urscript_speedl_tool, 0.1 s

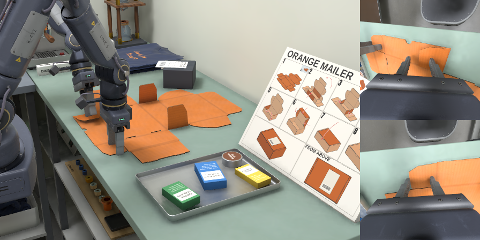R -180 611 1182, -3 100 4, -46 -5 89, 52. L -281 593 1374, 20 90 -38, -42 43 80, 50. Base. Camera 625, 0 41 91, 100 0 0

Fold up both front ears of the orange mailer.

speedl(in_tool([0.002, 0.025, -0.095, 0.00, 0.00, 0.00]), a=5) # right
rq_move(139) # right
speedl(in_tool([-0.002, 0.003, 0.000, 0.00, 0.00, 0.00]), a=5) # left
rq_move(138) # left
set_base([0.000, 0.003, 0.01])
